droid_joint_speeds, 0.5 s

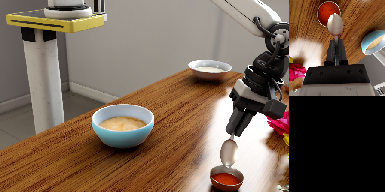R joints 13 80 39 -11 77 -132, 664 -168 115, -31 -11 -94, -79 -51 32, 7. Camera 766 -730 404, -44 81 -38, 88 48 1

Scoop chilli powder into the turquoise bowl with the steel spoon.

[0.02, 0.10, -0.19, 0.00, 0.10, -0.18, 1.00]
